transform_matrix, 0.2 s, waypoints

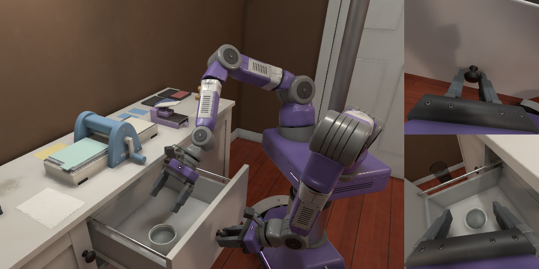R 597 102 750, 65 37 -66, 50 -87 0, 94. L 433 203 656, 65 -57 -50, -66 -75 1, 35. Camera 660 825 1352, -22 -86 -47, -97 25 0
right matrix: 0.574 0.497 0.650 0.597 0.330 -0.868 0.372 0.102 0.749 0.001 -0.662 0.750; gripper: 0.094
left matrix: 0.379 -0.658 0.651 0.433 -0.324 -0.753 -0.573 0.203 0.867 0.006 -0.499 0.656; gripper: 0.035

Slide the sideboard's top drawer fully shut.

right matrix: 0.576 0.498 0.648 0.585 0.336 -0.867 0.368 0.095 0.745 0.006 -0.667 0.800
left matrix: 0.384 -0.643 0.663 0.433 -0.319 -0.766 -0.558 0.204 0.866 0.003 -0.499 0.656; gripper: 0.000
